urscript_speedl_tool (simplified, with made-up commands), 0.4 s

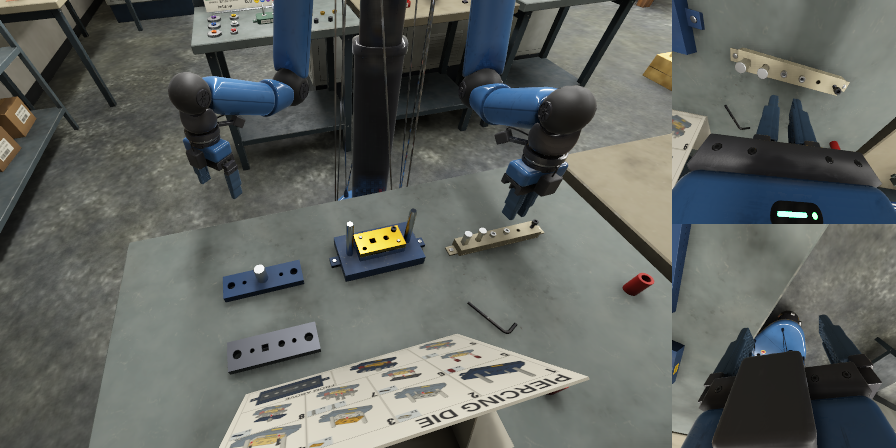R -294 529 566, -4 100 -6, -86 0 51, 94. L 367 516 455, 0 100 -8, 95 2 32, 18. Base. Camera 645, -2 77 64, 100 3 0

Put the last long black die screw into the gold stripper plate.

right: speedl(in_tool([0.000, 0.000, 0.000, 0.00, 0.00, 0.00]), a=5)
right: rq_move(0)
left: speedl(in_tool([-0.003, 0.111, 0.026, -0.06, 0.07, -1.64]), a=5)
left: rq_move(206)
set_base([0.000, 0.000, 0.000])
